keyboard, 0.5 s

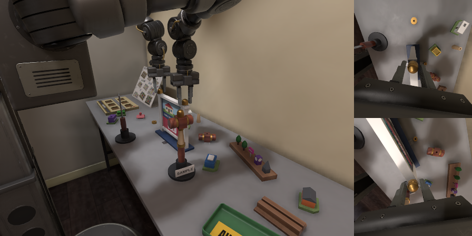R 28 244 761, 0 100 0, 96 0 29, 35. L -96 243 956, 0 100 0, 96 0 27, 35. Camera 489, -1 39 92, 100 3 0

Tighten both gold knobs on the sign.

R> s1 q64 L> q64
